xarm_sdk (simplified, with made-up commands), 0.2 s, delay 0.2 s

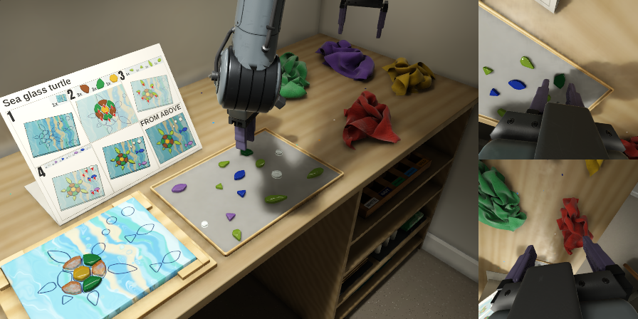R 130 -320 255, 0 0 -100, -94 -34 0, 94. L 240 69 48, 0 0 -100, 19 -98 0, 36. Base. Camera -329 829 708, 49 -63 -61, -79 -61 -1
right.set_servo_cartesian([130.0, -320.5, 254.7, 180.0, -0.2, -69.9])
right.set_gripper_position(850)
left.set_servo_cartesian([240.1, 69.2, 47.7, -179.8, 0.0, 10.7])
left.set_gripper_position(329)
base.move(0.0, 0.0, 0.0)

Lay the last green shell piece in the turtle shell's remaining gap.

right.set_servo_cartesian([129.9, -320.0, 254.6, 180.0, -0.1, -70.0])
left.set_servo_cartesian([239.7, 66.4, 46.7, -180.0, 0.0, 10.3])
base.move(0.1, 0.0, 0.0)
